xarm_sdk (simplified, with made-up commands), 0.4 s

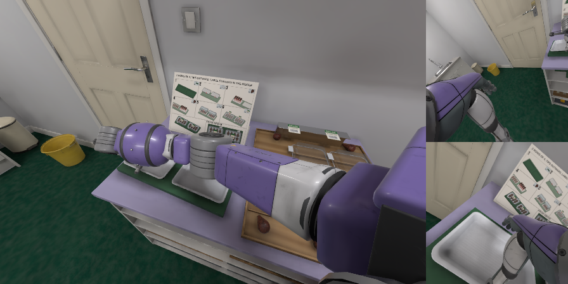R 649 -65 814, 0 0 -100, 55 -84 0, 96, tips 15 -34 108, 21 127 109, 4 127 111, -12 128 107. L 349 471 1114, 0 0 -100, -100 0 0, 96, tips 15 12 123, 21 -106 124, 4 -106 125, -13 -107 122. Base. Head -34 42. Camera 166 -47 1284, 61 -42 -68, -56 -83 0
right.set_servo_cartesian([648.7, -64.7, 813.9, -180.0, 0.0, 33.3])
right.set_gripper_position(850)
right.move_thumb(14.9, -33.5, 108.4)
right.move_index(20.7, 127.1, 108.9)
right.move_middle(3.7, 127.1, 111.0)
right.move_ring(-12.5, 127.7, 107.4)
left.set_servo_cartesian([349.2, 470.6, 1113.6, -179.9, -0.1, -90.0])
left.set_gripper_position(850)
left.move_thumb(15.0, 12.0, 123.1)
left.move_index(21.1, -105.7, 124.2)
left.move_middle(4.0, -106.2, 125.3)
left.move_ring(-12.5, -106.9, 121.5)
base.move(0.0, 0.0, 0.0)
head.move(-34.4, 42.5)

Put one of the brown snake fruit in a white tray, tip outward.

right.set_servo_cartesian([648.7, -64.7, 852.6, -180.0, -0.1, 33.3])
right.move_thumb(15.3, -33.6, 107.8)
right.move_index(20.7, 127.1, 108.3)
right.move_middle(3.8, 127.1, 111.3)
right.move_ring(-12.4, 127.9, 107.2)
left.set_servo_cartesian([349.1, 470.3, 1113.7, -179.9, -0.1, -90.0])
base.move(0.0, -0.1, 0.0)
head.move(-34.3, 42.5)
